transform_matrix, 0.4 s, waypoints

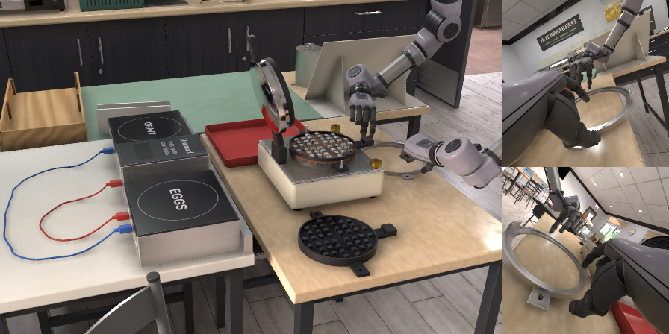R 280 -158 44, 21 45 -87, 22 84 49, 42, tips 15 7 124, 24 86 125, 5 43 75, -11 40 66, -27 38 59. L 221 38 43, -12 -55 -82, -32 81 -50, 36, tips 15 -11 124, 24 -81 125, 5 -44 74, -11 -40 66, -27 -37 59. Base. Camera 1037 1306 747, -23 -86 -45, -97 26 0
right matrix: -0.952 0.223 0.209 0.280 0.296 0.845 0.446 -0.158 -0.077 0.486 -0.870 0.044; gripper: 0.042; thumb: 0.015 0.007 0.124; index: 0.024 0.086 0.125; middle: 0.005 0.043 0.075; ring: -0.011 0.040 0.066; little: -0.027 0.038 0.059
left matrix: -0.940 -0.320 -0.121 0.221 -0.204 0.807 -0.555 0.038 0.275 -0.496 -0.823 0.043; gripper: 0.036; thumb: 0.015 -0.011 0.124; index: 0.024 -0.081 0.125; middle: 0.005 -0.044 0.074; ring: -0.011 -0.040 0.066; little: -0.027 -0.037 0.059
base: 0.000 0.000 0.000

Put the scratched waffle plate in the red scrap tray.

right matrix: -0.952 0.224 0.208 0.292 0.295 0.846 0.444 -0.153 -0.077 0.484 -0.872 0.140; thumb: 0.015 0.008 0.124; index: 0.024 0.085 0.125; middle: 0.005 0.043 0.074; ring: -0.012 0.041 0.065
left matrix: -0.937 -0.336 -0.097 0.232 -0.232 0.804 -0.547 0.041 0.262 -0.490 -0.831 0.140; ring: -0.012 -0.041 0.065; little: -0.027 -0.038 0.059
